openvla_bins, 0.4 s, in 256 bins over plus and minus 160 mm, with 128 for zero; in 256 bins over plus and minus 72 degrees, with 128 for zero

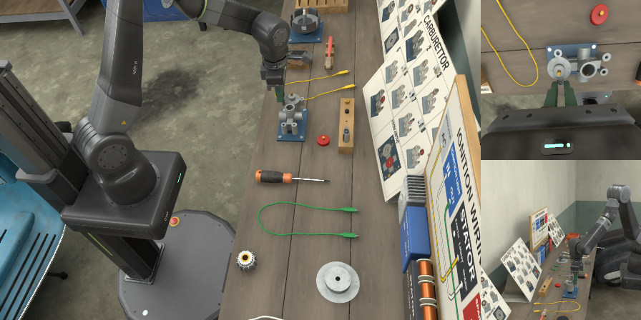R 119 -191 1161, 18 60 78, -15 80 -58, 12. Base. Camera 1732, -18 -60 -78

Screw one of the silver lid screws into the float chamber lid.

129 130 126 112 74 58 28 128 128 128
